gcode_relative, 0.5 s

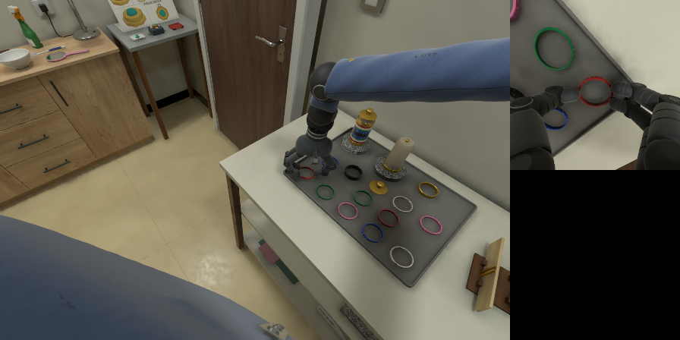R 655 263 26, 1 0 -100, -49 87 0, 48, tips 0 -36 161, 15 34 160, -15 35 164. Camera 117 49 703, 49 41 -77, 64 -77 0

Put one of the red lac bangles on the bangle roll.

G91 G1 X50.3 Y-51.3 Z73.7 A-0.7 B0.0 C-2.0 S33.0
M100 (thumb) 0.0 3.2 -2.3
M100 (index) 0.0 -2.8 -0.1
M100 (middle) 0.0 -3.6 -2.3
